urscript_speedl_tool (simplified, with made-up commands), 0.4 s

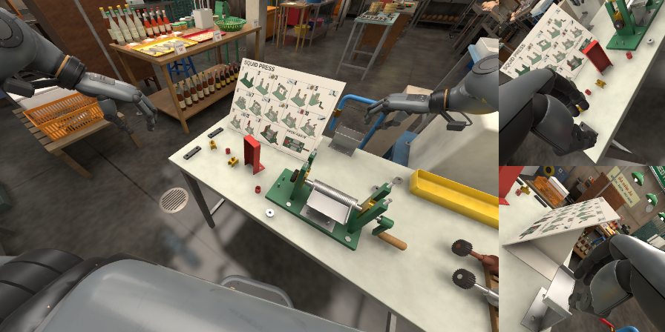R 428 343 477, -17 94 29, -77 -31 57, 22, tips 16 28 124, 25 66 124, 6 66 125, -13 40 66. L -291 270 360, 0 100 0, -90 0 -43, 32, tips 16 -22 123, 26 -71 125, 6 -71 125, -15 -71 121. Base. Head 14 50. Camera 1310, 0 77 64, 100 0 0

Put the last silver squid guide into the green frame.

right: speedl(in_tool([0.014, -0.035, 0.107, 0.01, 0.02, 0.00]), a=5)
right: rq_move(196)
right: set_thumb([0.000, 0.000, 0.000])
right: set_index([0.000, 0.000, 0.000])
right: set_middle([0.000, 0.000, 0.000])
right: set_ring([0.000, 0.000, 0.000])
left: speedl(in_tool([0.000, 0.000, 0.000, 0.00, 0.00, 0.00]), a=5)
left: rq_move(168)
left: set_thumb([0.000, 0.000, 0.000])
left: set_index([0.000, 0.000, 0.000])
left: set_middle([0.000, 0.000, 0.000])
left: set_ring([0.000, 0.000, 0.000])
set_base([0.000, 0.000, 0.000])
set_head([0.00, 0.00])
